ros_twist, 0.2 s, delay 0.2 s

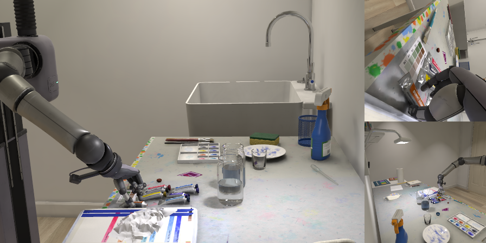R 491 -414 776, 41 -10 -91, 25 97 0, 18, tips 12 18 104, 13 61 105, 5 36 62, -8 34 56. Camera 780 -1536 1265, -14 96 -24, 99 13 -4

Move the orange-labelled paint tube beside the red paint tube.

twist: {linear: {x: -0.001, y: -0.001, z: -0.006}, angular: {x: 0.00, y: 0.00, z: 0.00}}
gripper: {position: 0.018}
thumb: {thumb_x: 0.000, thumb_y: 0.000, thumb_z: 0.000}
index: {index_x: 0.000, index_y: 0.000, index_z: 0.000}
middle: {middle_x: 0.000, middle_y: 0.000, middle_z: 0.000}
ring: {ring_x: 0.000, ring_y: 0.000, ring_z: 0.000}
